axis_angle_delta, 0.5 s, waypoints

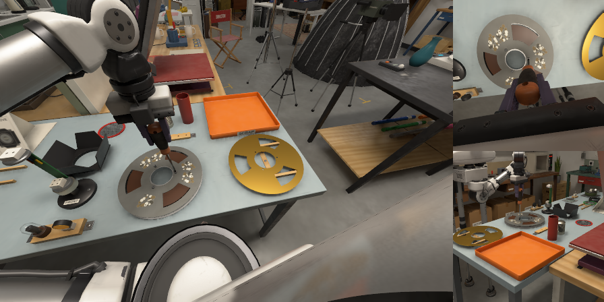R 557 32 185, 0 1 -100, -9 -100 -1, 31. Base. Camera 242 -28 453, 61 -23 -76, -36 -93 0

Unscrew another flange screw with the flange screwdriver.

position: 0.2 -0.2 -0.1; rotation: -0.01 -0.01 1.00 64.9; gripper: 2.2
base: 0.0 0.0 0.0
